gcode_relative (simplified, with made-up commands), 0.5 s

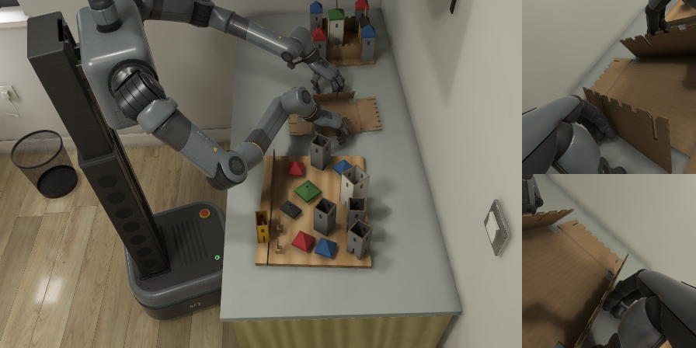R 620 -142 18, 1 0 -100, 98 -21 1, 46, tips 16 15 123, 26 78 125, 6 78 124, -15 79 121. L 690 69 18, 1 0 -100, -75 66 0, 43, tips 17 -20 123, 26 -74 124, 6 -84 124, -16 -85 121. Base. Camera 155 -1202 1232, 13 63 -77, 95 -29 -8

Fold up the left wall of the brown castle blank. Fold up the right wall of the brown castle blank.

T1 G91 G1 X-56.3 Y25.7 Z0.2 A0.0 B0.1 C-13.3 S46.4
T2 G91 G1 X-1.5 Y-4.6 Z0.3 A-0.1 B0.0 C-13.5 S55.4
T2 M100 (thumb) 0.0 3.8 0.3
T2 M100 (index) 0.1 -5.9 -0.2
T2 M100 (middle) 0.0 2.4 0.4
T2 M100 (ring) 0.3 3.3 0.0
